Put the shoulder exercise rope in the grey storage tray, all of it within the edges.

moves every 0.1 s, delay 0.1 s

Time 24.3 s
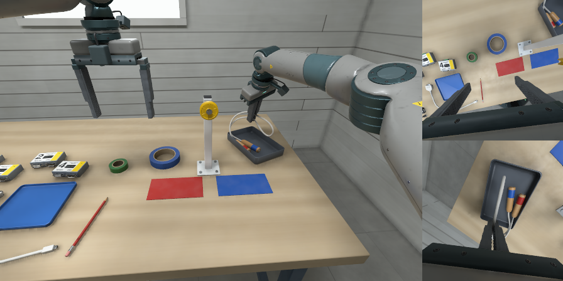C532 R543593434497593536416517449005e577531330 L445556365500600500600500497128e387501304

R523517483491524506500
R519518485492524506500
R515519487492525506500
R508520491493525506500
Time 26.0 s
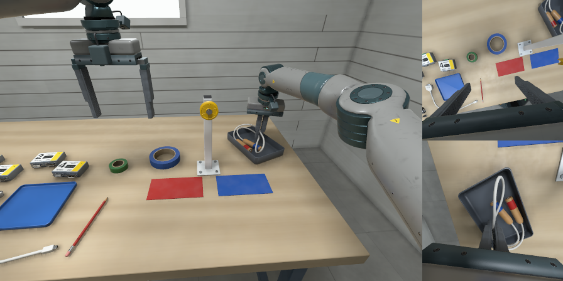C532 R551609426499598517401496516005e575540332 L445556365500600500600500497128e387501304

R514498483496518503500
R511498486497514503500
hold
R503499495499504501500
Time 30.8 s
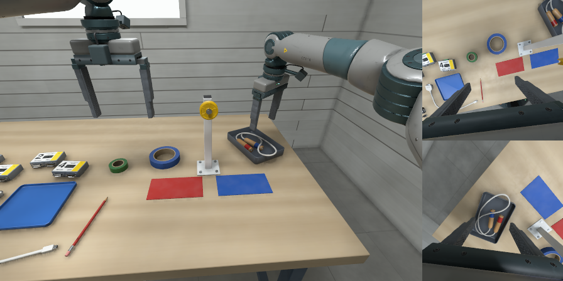C532 R549586413498599512426506433091e584524327 L445555365500600500600500497128e387501305

R505509484498474498492e513503497
R505509484498474498500
R505509484498474499491
R505509484498475499500
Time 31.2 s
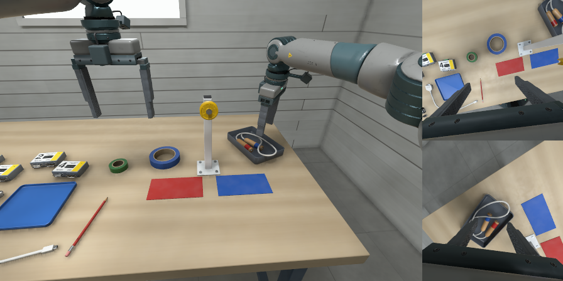C532 R550589408497600509447506415074e590525325 L445555365500600500600500497128e387501304

R506509485498475499492
R505509485498474498500
R505509485498474498491
R505509484498474498500
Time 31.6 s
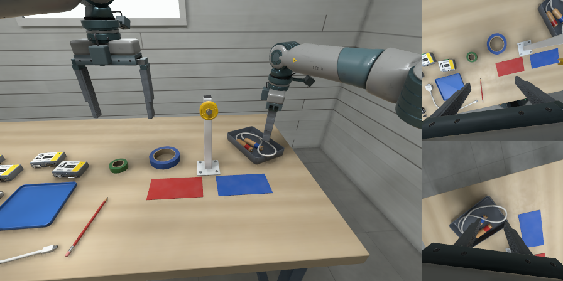C532 R552592404497600506472505404057e594526324 L445556366500600500600500497128e387501305

R505509484498475498492
R506509484498475498500
R506509485498475498491
R505509485498474498500
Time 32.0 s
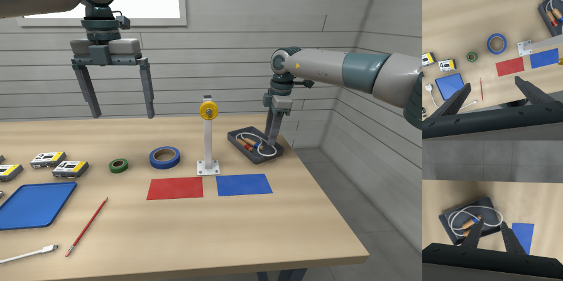C532 R553596400498600504499504400041e598528324 L445556366500600500600500497128e387501305

R505509485499474498492
R506509485499474498500
R506512485498476499495
R505516487498479499500
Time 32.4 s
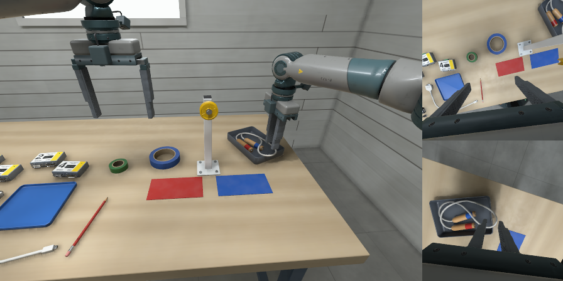C532 R555599395499600502526502404028e602530322 L445556366500600500600500497128e387501305

R503521490499485499500e503509502
R502524494
R501522497
hold
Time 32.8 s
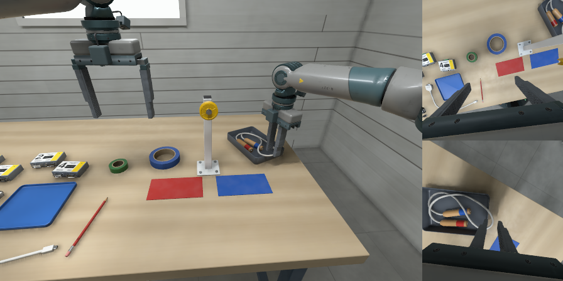C532 R556605393500600501541501409028e604532322 L445556366500600500600500497128e387501305

hold
R500502498
hold
R500499498500500500472
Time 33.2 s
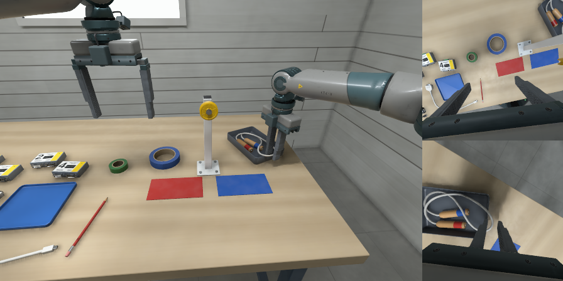C532 R556608393500600501542501409028e605534322 L445556366500600500600500497128e387501305

R500499499
hold
hold
hold
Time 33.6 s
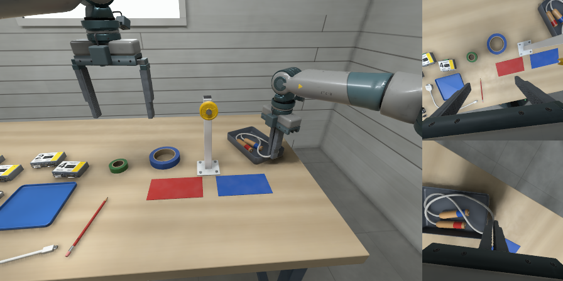C532 R556608393500600501542500409005e605534322 L445556366500600500600500497128e387501305

hold
hold
hold
R500499500
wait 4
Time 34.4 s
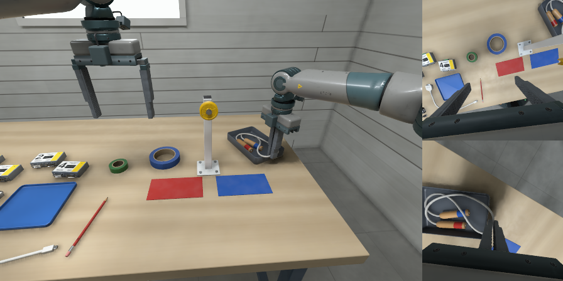C532 R556608393500600500542500409005e604534322 L445556366500600500600500497128e387501305

R495499506500502500500
R489499513499505500500
R484498519499507500500
R482499522500508500500
R485505518500507500500
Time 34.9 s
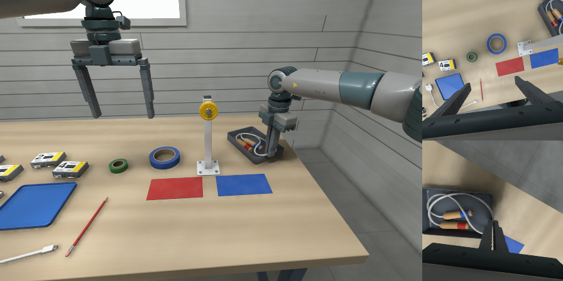C532 R553608396500600499538499408005e600535325 L445556366500600500600500497128e387501305

R489513512501505500500
R494520506
R497523503
R499518501
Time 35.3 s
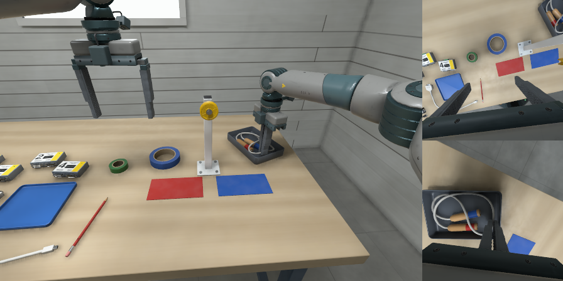C532 R549611401500600499533499405005e593537328 L445556366500600500600500497128e387501305

hold
hold
hold
hold
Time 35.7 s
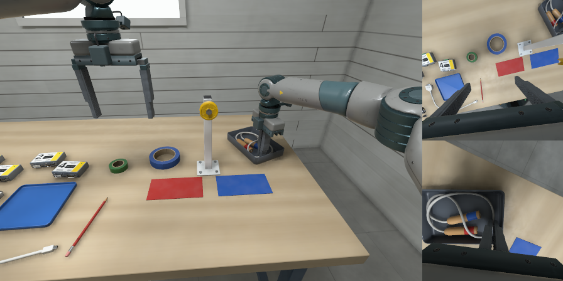C532 R549616402500600500532500405005e593540328 L445556365500600500600500497128e387501304

R501499498500500500510
R500499499500500500509
hold
R500499499
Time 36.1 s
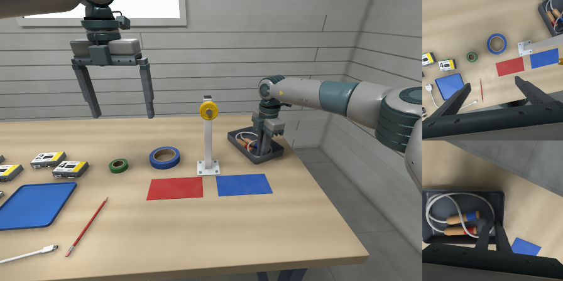C532 R549616402500600500532500405014e593540328 L445556365500600500600500497128e387501304

R500497499
R501489498
R501479499
R501471499
R500466500
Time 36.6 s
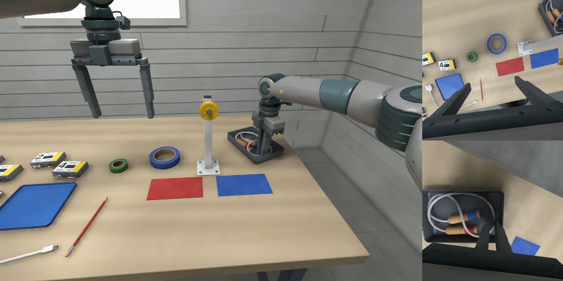C532 R549614402500600500532500405014e593539328 L445556365500600500600500497128e387501304

R499461506502500500500
R499455513504500500500
R498449522506500500500
R498445529507500500540
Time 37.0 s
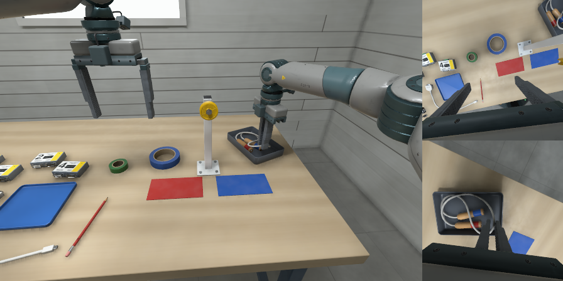C532 R549603403500600501532501405014e591534328 L445556365500600500600500497128e387501305

R498441529507501500540
R497442525506500500540
R498455516505500500540
R499473508503500500540
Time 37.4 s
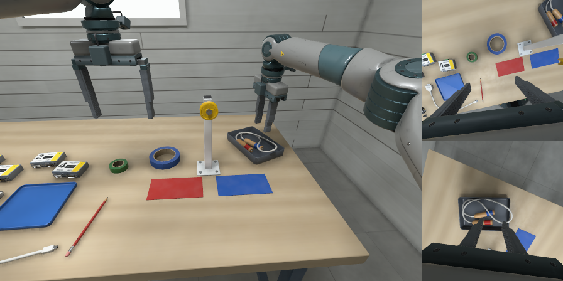C532 R548586412499600508532508406057e582528328 L445556365500600500600500497128e387501304

R501489502502500500531
hold
R501498499
R501498498500500500500
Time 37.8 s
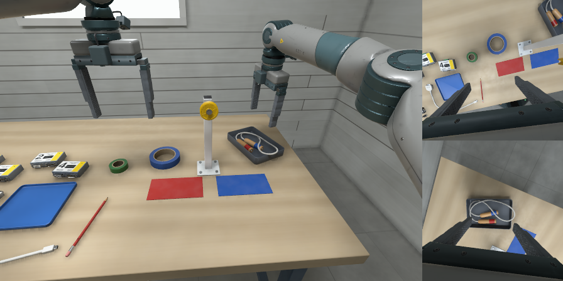C532 R548579415499599510532510406120e578525328 L445556365500600500600500497128e387501305

hold
R500499498
hold
hold
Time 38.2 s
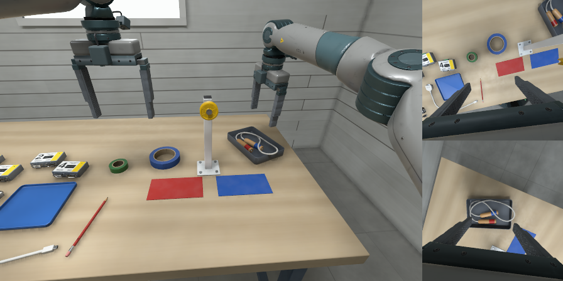C532 R548579415499599510532510406120e578525328 L445556365500600500600500497128e387501305

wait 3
R501499498
hold
hold
R501504495500508500492
R501508492499515501483
R501512490499522501500
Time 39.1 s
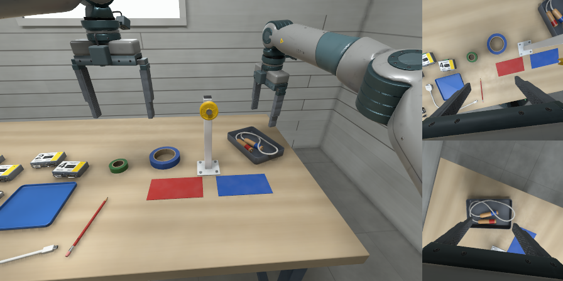C532 R548579414499599510531510405116e578525328 L445556365500600500600500497128e387501304

R501513489499524501491e506502499
R501514489499525501500e506502499
R501514488498525502491e505501499
R501514488498525502500e505504500
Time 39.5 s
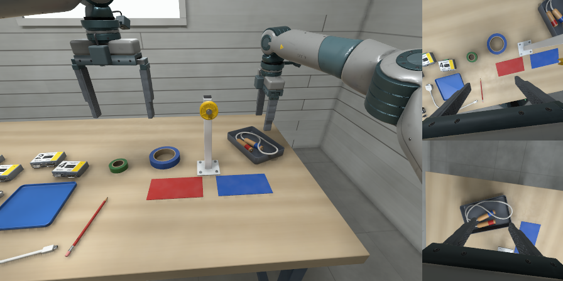C532 R548583412501600509508509401094e582525327 L445556365500600500600500497128e387501304

R501514489498525502491
R501514489498525501500
R501514489499526501492
R500514489499526501500
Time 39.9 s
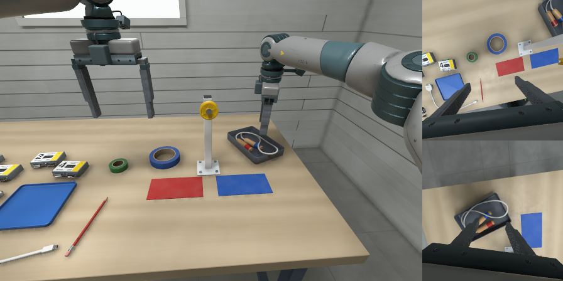C532 R548588408502600506477507403068e584525327 L445555365500600500600500497128e387501304

R500514489499526502491
R500514489498525502500
R500514489498525502491
R501514489498525501500
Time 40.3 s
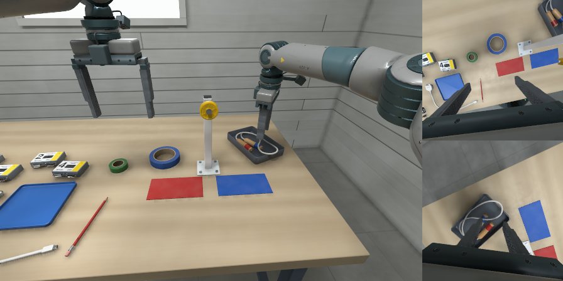C532 R548593406502600505452505413050e587526327 L445555365500600500600500497128e387501305

R500513489499525501491
R500513489499525501500
R500513489499525502491
R500514489498525502500
